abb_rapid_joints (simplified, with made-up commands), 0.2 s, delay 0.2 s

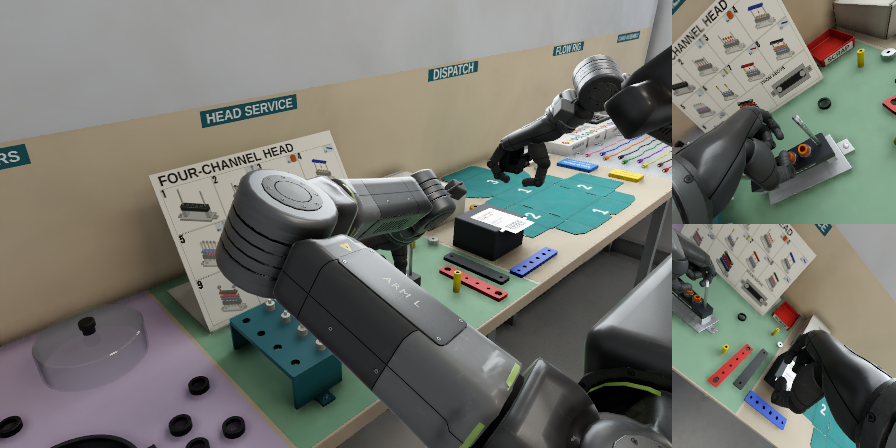R joints 115 75 -73 118 89 -86 33, 439 -317 1052, 1 0 -100, 98 17 1, 12, tips 17 28 107, 18 66 108, 6 43 74, -10 41 66, -22 39 59. L joints 121 12 -107 100 70 -69 97, 521 -48 930, 3 -9 -100, -100 0 -3, 9, tips 17 -30 103, 17 -66 108, 7 -43 74, -10 -40 66, -22 -39 59. Torso joints 198. Base. Camera -2 489 1390, 70 -57 -43, -65 -76 -4
T_ROB_R: MoveAbsJ [114.7,75.3,-72.9,117.7,88.7,-86.1,33.5], v10, fine, tool0;
T_ROB_R: g_MoveTo 11.7;
T_ROB_R: Set_thumb [17.5,27.7,106.7];
T_ROB_R: Set_index [17.6,65.8,107.7];
T_ROB_R: Set_middle [6.4,43.2,74.1];
T_ROB_R: Set_ring [-9.9,40.5,65.8];
T_ROB_R: Set_little [-21.6,38.7,59.2];
T_ROB_L: MoveAbsJ [120.9,12.4,-107.2,100.3,69.8,-69.1,96.6], v10, fine, tool0;
T_ROB_L: g_MoveTo 9.3;
T_ROB_L: Set_thumb [16.8,-30.4,102.7];
T_ROB_L: Set_index [17.3,-66.0,108.2];
T_ROB_L: Set_middle [6.6,-43.3,73.7];
T_ROB_L: Set_ring [-9.7,-40.5,66.0];
T_ROB_L: Set_little [-21.7,-39.4,59.3];
Set_torso [197.6];
Set_base [0.0,0.0,0.0];

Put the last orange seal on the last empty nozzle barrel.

T_ROB_R: MoveAbsJ [114.9,75.4,-72.7,117.3,88.9,-86.1,32.4], v10, fine, tool0;
T_ROB_R: g_MoveTo 11.6;
T_ROB_R: Set_thumb [17.5,27.9,106.6];
T_ROB_R: Set_index [17.3,65.0,107.6];
T_ROB_R: Set_middle [6.4,43.2,74.2];
T_ROB_R: Set_ring [-9.9,40.7,65.2];
T_ROB_R: Set_little [-21.4,38.8,59.2];
T_ROB_L: MoveAbsJ [120.9,12.1,-108.2,100.3,69.6,-68.4,97.2], v40, fine, tool0;
T_ROB_L: g_MoveTo 13.6;
T_ROB_L: Set_thumb [18.1,-25.9,109.3];
T_ROB_L: Set_index [17.2,-66.0,108.1];
T_ROB_L: Set_middle [6.6,-43.7,73.5];
T_ROB_L: Set_ring [-9.8,-40.3,65.5];
T_ROB_L: Set_little [-21.6,-39.4,59.4];
Set_torso [195.2];
Set_base [0.1,0.0,0.0];
